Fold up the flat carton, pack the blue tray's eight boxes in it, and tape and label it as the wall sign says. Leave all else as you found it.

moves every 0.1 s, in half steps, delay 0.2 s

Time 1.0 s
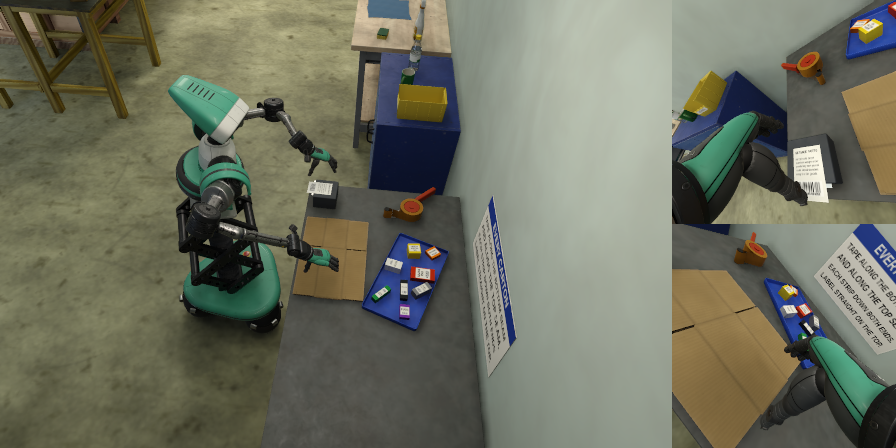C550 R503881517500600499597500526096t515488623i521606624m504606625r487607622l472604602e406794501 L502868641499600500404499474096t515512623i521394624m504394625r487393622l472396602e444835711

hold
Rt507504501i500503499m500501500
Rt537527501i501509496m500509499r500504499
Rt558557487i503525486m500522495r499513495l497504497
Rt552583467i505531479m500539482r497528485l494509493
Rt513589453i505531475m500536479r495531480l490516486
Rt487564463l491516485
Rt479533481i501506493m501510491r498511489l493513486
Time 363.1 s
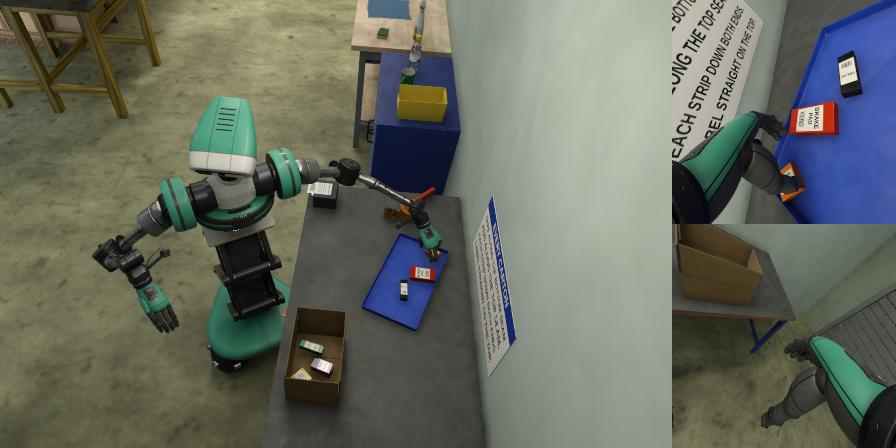C550 R377842442500600500565500424096t515490623i521604624m504604626r488605622l472603603e312847503 L620900554515599508453500588066t515494625i524413625m507413625r490460566l479461559e530841611

L515506515
hold
hold
hold
L502510501
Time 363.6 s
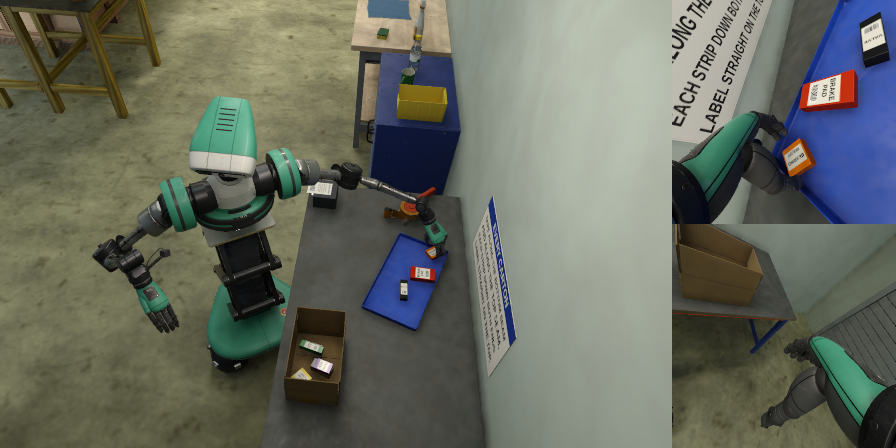C550 R377842442500600500565500424096t515490623i521604624m504604626r488605622l472603603e312847503 L626903561515598509449500586066t515494625i524413625m507413625r490460566l479461559e531842608

L504520502
L504534502502500501500
L502536501
L500532500
L500522500
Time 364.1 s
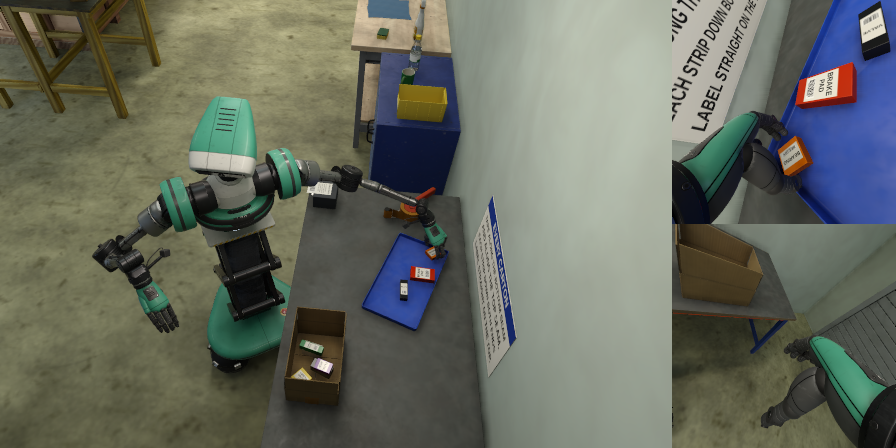C550 R377842442500600500565500424096t515490623i521604624m504604626r488605622l472603603e312847503 L626909561515598510449499586066t515494625i524413625m507413625r490460566l479461559e532844605

hold
L500502500
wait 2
Lt500496500i500505500m500505500
hold
Lt500496500i500505500m500505500
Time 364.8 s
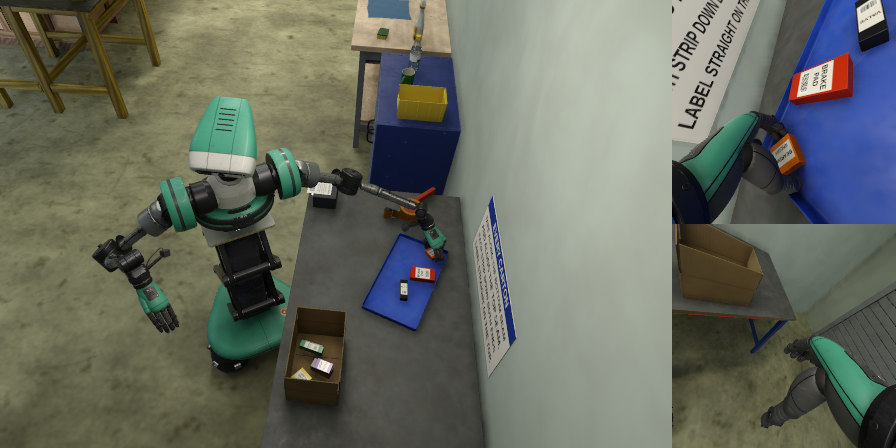C550 R377842442500600500565500424096t515490623i521604624m504604626r488605622l472603603e312847503 L626911561515598510448499586065t515493625i524413625m507413626r490460566l479461559e532845603

Lt500496500i500505500m500505500
Lt500496500i500505500m500505500
Lt500496500i500505500m500505500
Lt500496500i500505500m500505500
Lt500496500i500505500m500506500
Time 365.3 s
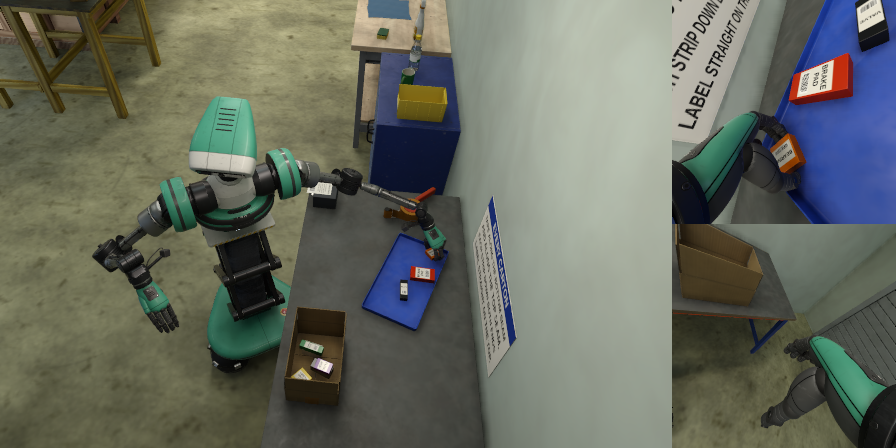C550 R377842442500600500565500424096t515490623i521604624m504604626r488605622l472603603e312847503 L626911561515598510449499586051t515487625i524421625m507421626r490460566l479461559e532845603

Lt499500500i500501500m500501500
Lt500494499i500502499m500502499r500500499l500500499
Lt500488498i499504499m500504498r500500497l500500498
Lt501485498i499507499m499507498l501500497
Lr500500497
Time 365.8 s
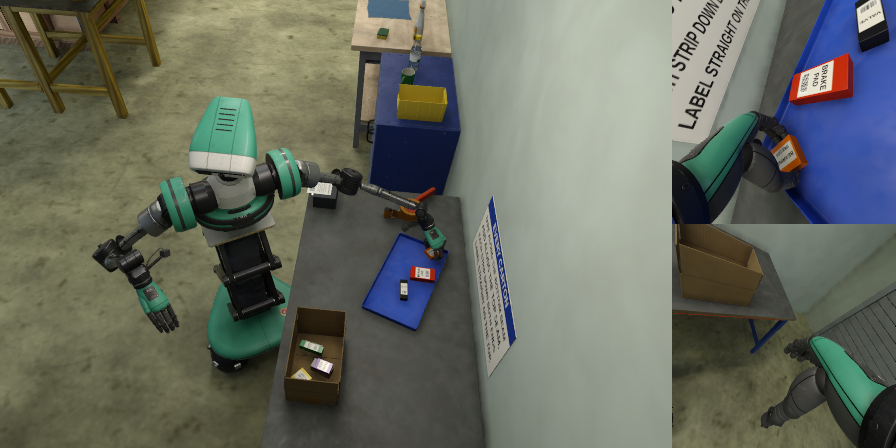C550 R377842442500600500565500424096t515490623i521604624m504604626r488605622l472603603e312847503 L626911561515598510449499586047t515485624i524423625m507423625r490460565l479461559e532845603

Lt501486498i499509499m500509498r500500497l501499497
Lm500508498r500500497
Lt501485498r500500497l500500498
Lr500500497l500500498
hold
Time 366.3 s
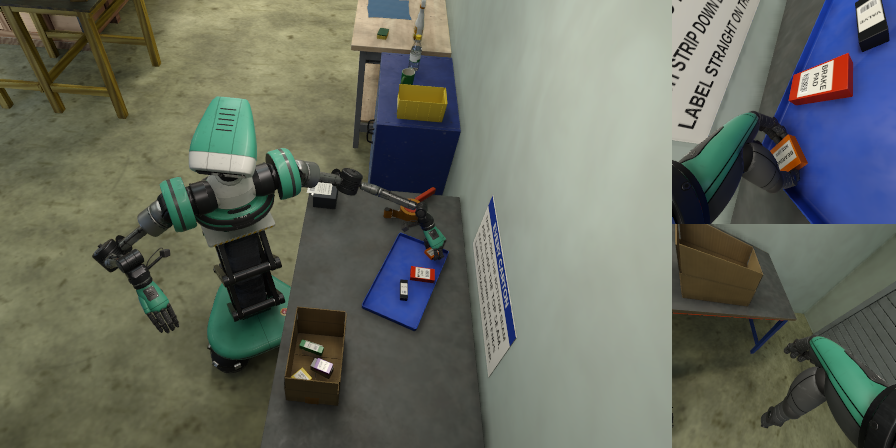C550 R377842442500600500565500424096t515490623i521604624m504604626r488605622l472603603e312847503 L626911561515598510449499586046t515485624i523424625m506424625r491460560l479461554e532845603

L500492500r500499497l500499498
L500480500
L495462496
L485448483500504500500r499499499l500499499
L466444462500508500500
L447448441500512500500e493478538
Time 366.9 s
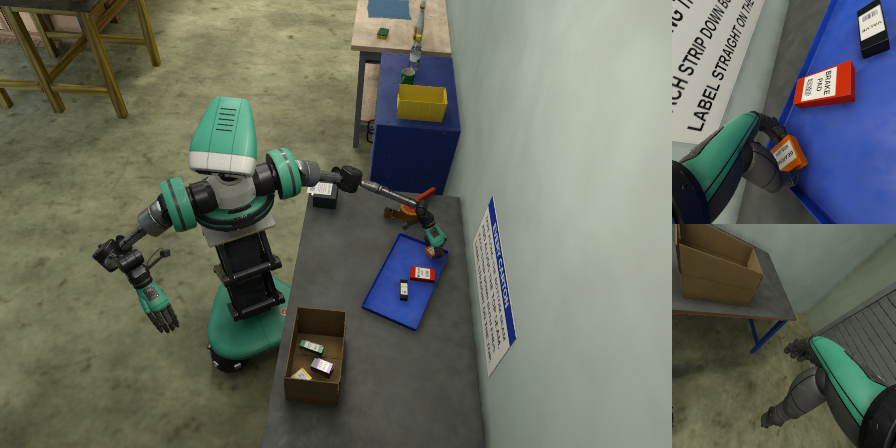C550 R377842442500600500565500424096t515490623i521604624m504604626r488605622l472603603e312847503 L624903559515598509450499587046t515485624i523424625m506424625r490459557l479459552e531843607

L433458427499514502500r500498499l500499499e494484530
L428462418497516501500e495488522
L427464415498516499500e497494512
L425464415500516500500e500492504
L425464415499516502500e506488496
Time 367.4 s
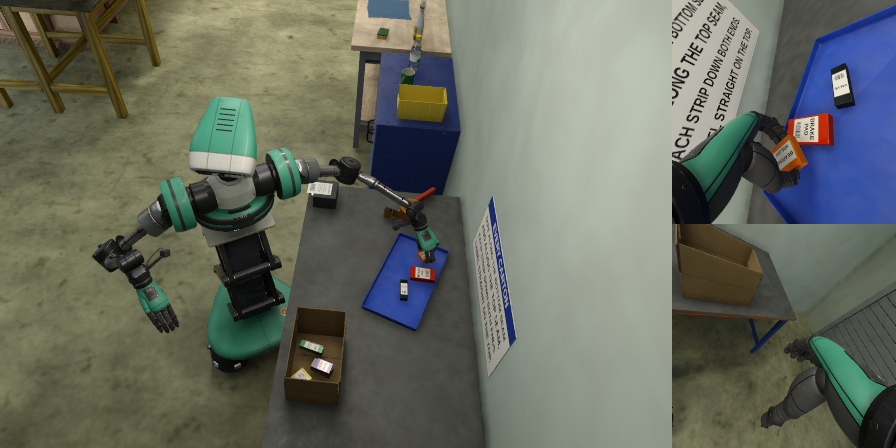C550 R377842442500600500565500424096t515490623i521604624m504604626r488605622l472603603e312847503 L609894541517598507461500592046t515485624i523424625m506424625r490457556l478458551e530839614

L424468416499518502500e512482492
L427464415500518500500
L425466415500518500500
L426462413497516501500
L424466412497516501500
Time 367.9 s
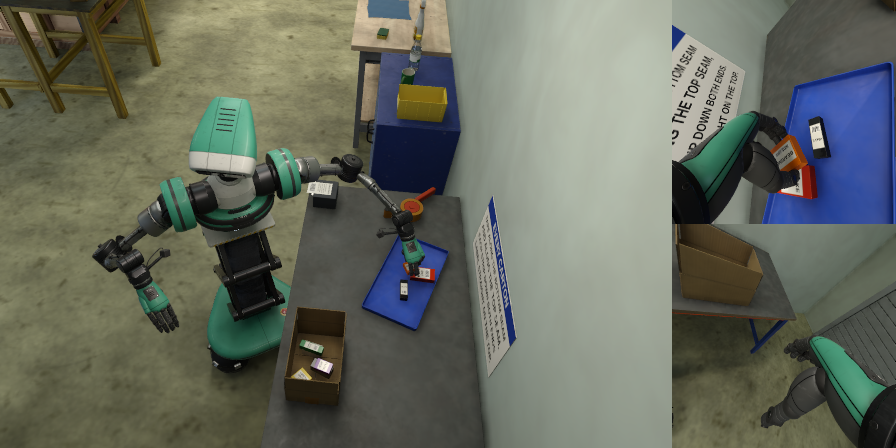C550 R377842442500600500565500424096t515490623i521604624m504604626r488605622l472603603e312847503 L588885517517598505476499597046t515485624i523424625m506424625r490457556l478458551e533834612

L427466415497516501500e523470462
L429468421499516502500e512516455
L429468421499516502500e503554447
L426470417499518502500
L424464412498518499500
